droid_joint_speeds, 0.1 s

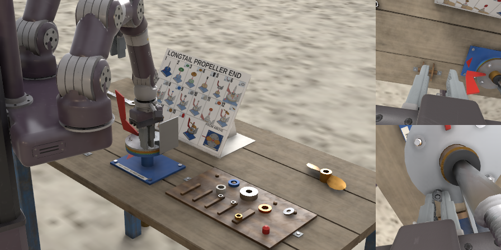R joints -44 42 43 72 0 23 -54, 350 96 107, 0 0 -100, 99 14 0, 12. L joints 33 30 8 102 0 40 -18, 401 414 307, 0 0 -100, 26 -96 0, 30. Torso joints 857. Base. Camera -368 -1420 945, 45 79 -42, 87 -50 0

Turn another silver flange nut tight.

[-0.04, -0.02, 0.01, 0.05, -0.02, -0.04, 2.29, 1.00, -0.01, 0.00, 0.00, 0.00, 0.00, 0.00, 0.01, 0.68, 0.000, 0.000, 0.000, 0.00]
